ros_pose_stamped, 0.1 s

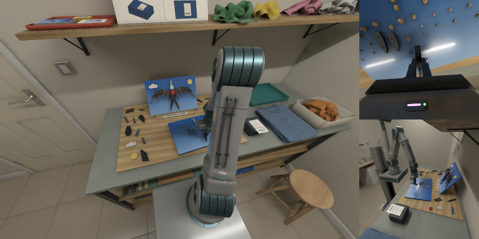R 411 -151 897, -1 0 -100, -19 -98 0, 13. Base. Head -14 47. Camera 1 131 1543, 66 -17 -73, -25 -97 0
pose: {position: {x: 0.4111, y: -0.1511, z: 0.8970}, orientation: {x: 0.995, y: -0.096, z: -0.003, w: 0.001}}
gripper: {position: 0.0130}
base: {forward: 0.0000, left: 0.0000, turn_left: 0.000}
head: {pan: -0.253, tilt: 0.821}

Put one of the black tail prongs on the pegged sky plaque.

pose: {position: {x: 0.4137, y: -0.1272, z: 0.8852}, orientation: {x: 0.995, y: -0.102, z: -0.003, w: -0.003}}
gripper: {position: 0.0000}
head: {pan: -0.252, tilt: 0.822}
